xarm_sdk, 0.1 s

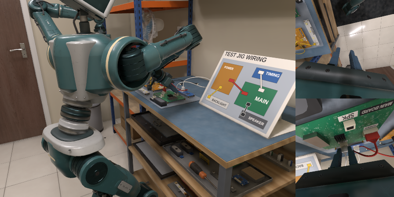R 527 -40 48, 68 -23 -69, 35 93 4, 20. L 314 326 242, -1 0 -100, -71 70 1, 30. Base. Camera -425 -765 424, 67 66 -33, 69 -72 -4
right.set_servo_cartesian([526.7, -40.0, 48.2, 176.4, 45.9, 156.7])
right.set_gripper_position(152)
left.set_servo_cartesian([314.3, 326.2, 242.1, 179.7, -0.2, -134.8])
left.set_gripper_position(231)
base.move(0.0, 0.0, 0.0)

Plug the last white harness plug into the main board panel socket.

right.set_servo_cartesian([526.2, -41.6, 40.7, 174.3, 44.4, 155.3])
right.set_gripper_position(0)
left.set_servo_cartesian([315.3, 326.0, 241.9, 179.6, -0.2, -134.8])
